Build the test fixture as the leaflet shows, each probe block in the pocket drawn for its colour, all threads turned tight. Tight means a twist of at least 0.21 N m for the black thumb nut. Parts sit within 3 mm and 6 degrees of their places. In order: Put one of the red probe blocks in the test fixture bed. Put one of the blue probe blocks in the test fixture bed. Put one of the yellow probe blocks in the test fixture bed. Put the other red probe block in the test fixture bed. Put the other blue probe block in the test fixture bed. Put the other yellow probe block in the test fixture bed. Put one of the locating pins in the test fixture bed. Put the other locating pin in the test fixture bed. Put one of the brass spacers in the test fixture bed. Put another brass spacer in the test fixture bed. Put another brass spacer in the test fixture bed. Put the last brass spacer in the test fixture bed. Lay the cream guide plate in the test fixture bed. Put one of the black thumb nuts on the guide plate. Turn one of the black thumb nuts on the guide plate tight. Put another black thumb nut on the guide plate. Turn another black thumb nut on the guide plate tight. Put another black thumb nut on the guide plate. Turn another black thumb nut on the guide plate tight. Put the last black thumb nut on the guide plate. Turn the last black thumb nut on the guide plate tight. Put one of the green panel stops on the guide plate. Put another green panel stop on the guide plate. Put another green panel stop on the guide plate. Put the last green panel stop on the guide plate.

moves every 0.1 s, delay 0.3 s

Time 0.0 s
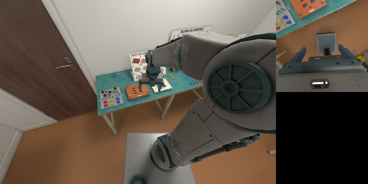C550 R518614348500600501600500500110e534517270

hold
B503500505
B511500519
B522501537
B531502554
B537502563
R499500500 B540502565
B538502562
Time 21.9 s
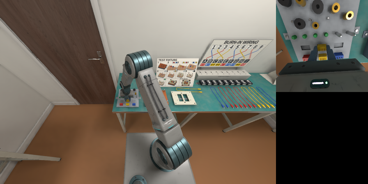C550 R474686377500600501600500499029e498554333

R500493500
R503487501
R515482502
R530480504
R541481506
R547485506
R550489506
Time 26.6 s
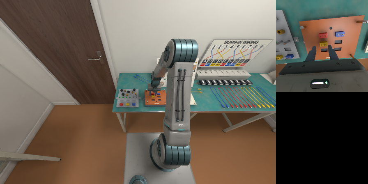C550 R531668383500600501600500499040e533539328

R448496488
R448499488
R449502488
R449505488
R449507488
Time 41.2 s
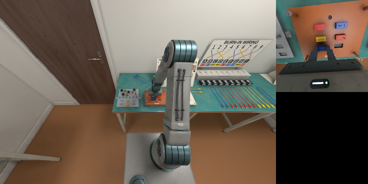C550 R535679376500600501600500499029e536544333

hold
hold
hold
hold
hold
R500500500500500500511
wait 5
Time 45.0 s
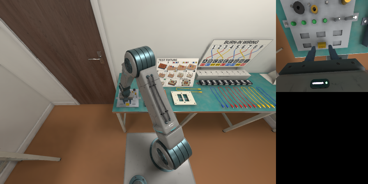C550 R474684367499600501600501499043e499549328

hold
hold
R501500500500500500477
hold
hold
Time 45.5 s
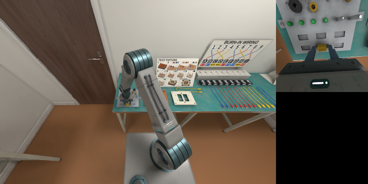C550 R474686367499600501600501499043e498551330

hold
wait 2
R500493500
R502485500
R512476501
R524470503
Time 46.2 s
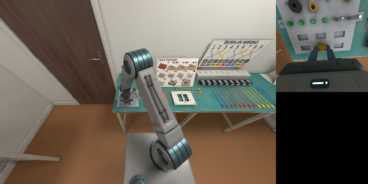C550 R474685367499600501600501499029e498550329

R536469504
R543472505
R547477506
R549480506
R551483506
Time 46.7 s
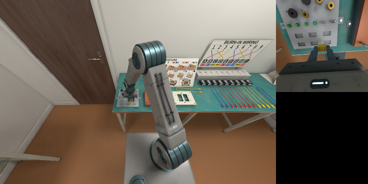C550 R490669369499600501600501499029e510539324

R551485506
R552488506
R552491506
R553495507
R553500507
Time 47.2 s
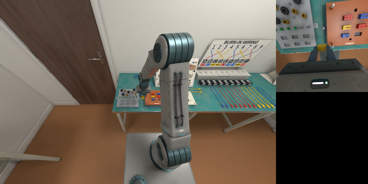C550 R515662372499600501600501499029e527533319

R552508506500501500500
R549515506
R539524505
R528531503
R515528502
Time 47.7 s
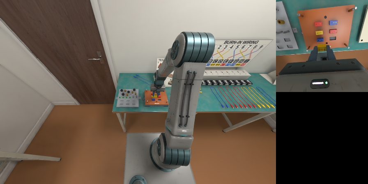C550 R543664375499600501600501498029e541534322

R506519501
R501509500
hold
hold
hold
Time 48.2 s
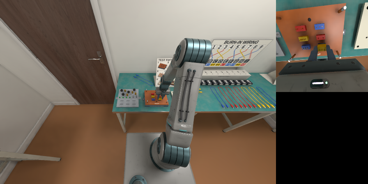C550 R551675375500600501600501498029e546541330

R500501500
R499503500
R499505500500500499500
R500505500
R500504500
R500504500
R500505500
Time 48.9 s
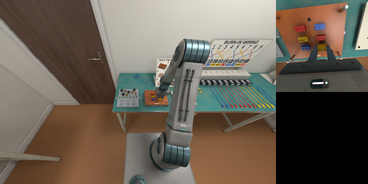C550 R550677375500600501600500499029e545543331

R500505500
R500504500
hold
R500501500
hold
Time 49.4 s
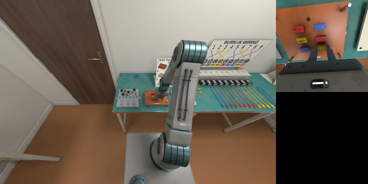C550 R550679376500600501600500498029e545544332

hold
R500501500500500500511
hold
hold
hold
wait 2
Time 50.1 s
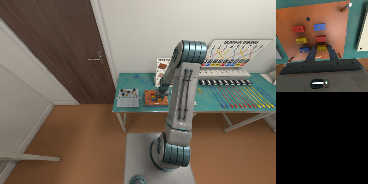C550 R550680375500600501600500498040e545544333

R500493500
R499485500
R495474501
R487466503
R472468506
R459477509500500500480
R451488511
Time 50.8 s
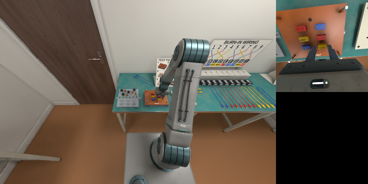C550 R549672376500600501600500498040e543538326

R449496510
R448502510
R448507511
R449511511
R451514510
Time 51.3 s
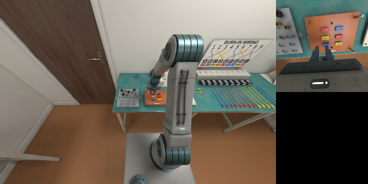C550 R526663381500600501600500498020e529537325

R456517509
R463519508
R476517505
R487514503
R496508501
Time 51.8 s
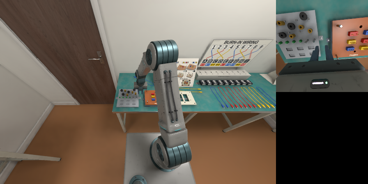C550 R499671387500600501600500498020e515546332

hold
hold
R500499500
R500500500
R500505500
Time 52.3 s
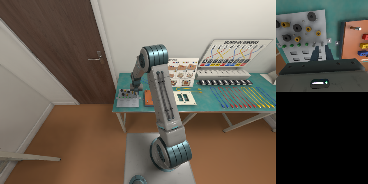C550 R495675388500600501600500498020e513549334

R501510500
R501516500
R501520500
R500518500
R500512500
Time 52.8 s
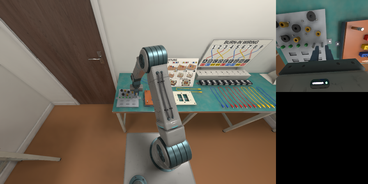C550 R495680388500600501600500498020e513551336

R500506500
hold
hold
R500500500500499500480
hold
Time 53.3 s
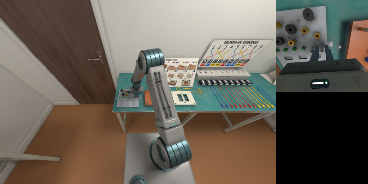C550 R495685388500600501600500498020e512555339

hold
hold
hold
hold
hold
hold
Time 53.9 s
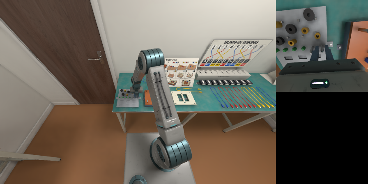C550 R495685388500600501600500499009e512555339

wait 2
R500493500
R501485500
R506474501
R513466502
R524464506
R534466508
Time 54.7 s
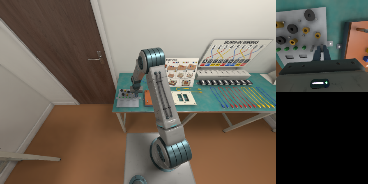C550 R496681388500600501600500499009e513551336

R542473509
R546480510
R548488511
R549494511
R549503511
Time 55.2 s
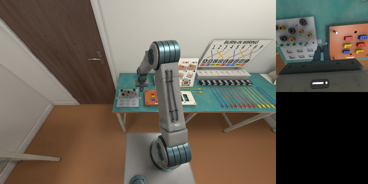C550 R512664391500600501600500499009e525542331

R547512511
R538522509
R527528506
R514525503
R506518501
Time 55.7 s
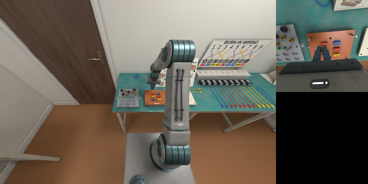C550 R538665397500600501600500499009e538546335

R502508500
R500502500
hold
hold
R500501500
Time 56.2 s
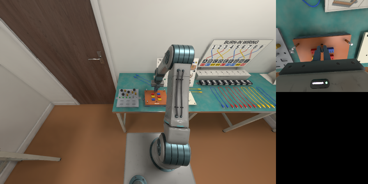C550 R543675398500600501600500499009e540550339

R500502500
R500503501
R500504501
R500505500
R500505500
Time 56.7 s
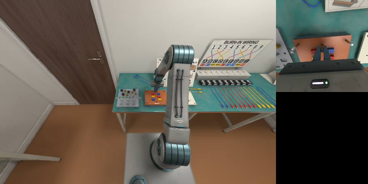C550 R543675398500600501600500499009e540551339

R500505500
R500505500
R500504500
hold
R500501500
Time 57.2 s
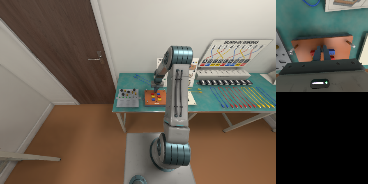C550 R543678398500600501600500499009e540552341

hold
hold
R500501500500500500512
hold
hold
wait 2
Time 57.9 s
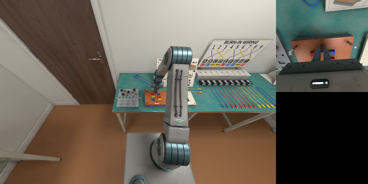C550 R543679398500600501600500499021e540553341

hold
R500493500
R500483500
R499470499
R494461499
R477466496
R460477492500500500503
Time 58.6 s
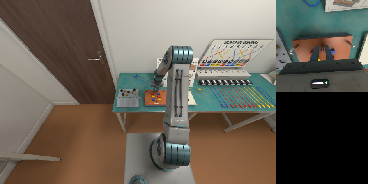C550 R543672398500600501600500499021e540549338

R449490490
R446499489
R446506489
R446510489
R447513490
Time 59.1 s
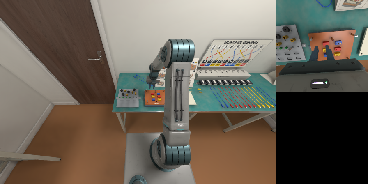C550 R526661395500600501600500499024e529542331

R449515490
R453518491
R460520492
R473519494
R486515497
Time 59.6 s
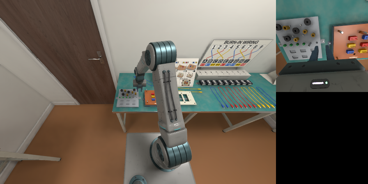C550 R497668390500600501600500499024e514546332

R495508499
hold
R500500500
hold
R500501500
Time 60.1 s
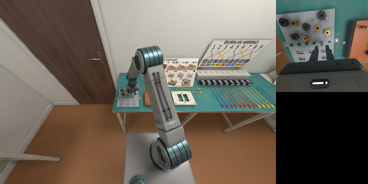C550 R487675388500600501600500499024e508550334

R500505500
R500510500
R500516500500501500500
R500520500
R500518500
R501512500
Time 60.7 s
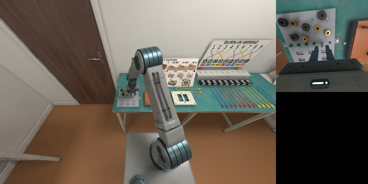C550 R487678388500600501600500499024e508552336

R501506500
hold
hold
R500499499500500500477
hold
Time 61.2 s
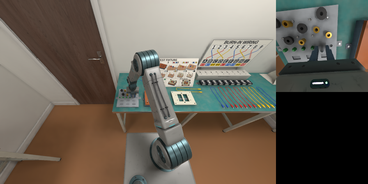C550 R487685388500600501600500498024e507556339

R500500500
hold
hold
hold
R500493500
R501486499
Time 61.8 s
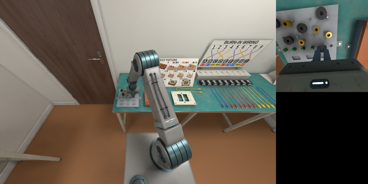C550 R487685388500600501600500498009e507556338

R509476497
R518470495
R529467492
R536469489
R541473487
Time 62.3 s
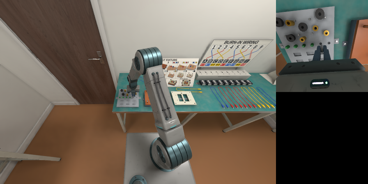C550 R491676387500600501600500498009e510549334

R544477486e531478483
R546482486e531482484
R547486486e527485484
R547491485e524488485
R547496485e523491489
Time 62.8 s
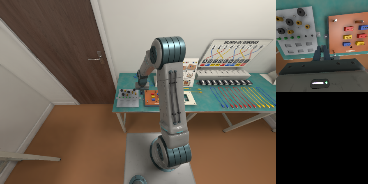C550 R512663380500600501600500498009e525536324

R547506486e522497496
R544516487e521503504
R533526490e517510513
R521531494500500500500e512514519
R510527497e506514518
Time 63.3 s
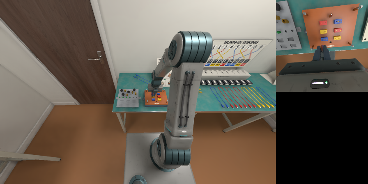C550 R537663372500600501600500498009e538533320

R504518499e502510513
R501508499e500505506
Re500502502
R500500500
hold
